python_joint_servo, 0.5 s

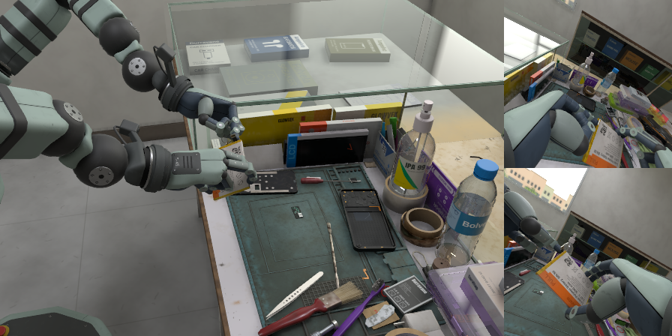R joints 158 23 35 131 37 32 22, 529 -125 169, 51 29 -81, 86 -25 45, 57, tips 12 5 104, 20 74 105, 5 74 105, -9 36 47. L joints 127 29 68 111 29 21 47, 551 -54 203, 22 -92 -31, -92 -31 24, 0, tips 18 -37 67, 15 -41 105, 5 -37 62, -8 -34 56. Torso joints 526. Camera 447 -674 620, 17 78 -61, 98 -21 0
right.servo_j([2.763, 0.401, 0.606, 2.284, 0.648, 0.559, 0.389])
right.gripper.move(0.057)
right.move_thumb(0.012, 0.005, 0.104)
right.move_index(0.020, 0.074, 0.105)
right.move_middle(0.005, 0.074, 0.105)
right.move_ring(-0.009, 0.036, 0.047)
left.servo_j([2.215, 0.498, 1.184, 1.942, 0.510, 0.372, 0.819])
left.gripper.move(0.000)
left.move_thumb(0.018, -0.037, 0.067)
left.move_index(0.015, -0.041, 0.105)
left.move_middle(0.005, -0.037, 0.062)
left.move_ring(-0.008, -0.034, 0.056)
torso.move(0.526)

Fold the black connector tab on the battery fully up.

right.servo_j([2.763, 0.400, 0.607, 2.283, 0.648, 0.558, 0.390])
right.gripper.move(0.042)
right.move_thumb(0.015, 0.039, 0.098)
right.move_index(0.019, 0.055, 0.104)
right.move_middle(0.005, 0.058, 0.103)
right.move_ring(-0.008, 0.036, 0.047)
left.servo_j([2.218, 0.495, 1.185, 1.945, 0.513, 0.373, 0.825])
left.move_index(0.014, -0.040, 0.105)
left.move_middle(0.005, -0.036, 0.062)
